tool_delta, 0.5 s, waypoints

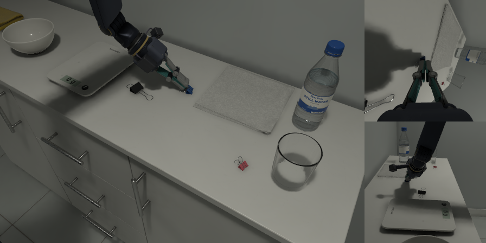R -5 500 632, 72 68 -13, 67 -73 -12, 0. Camera 1329, -1 72 70, 100 1 0

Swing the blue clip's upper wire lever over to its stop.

R499515504552500500499
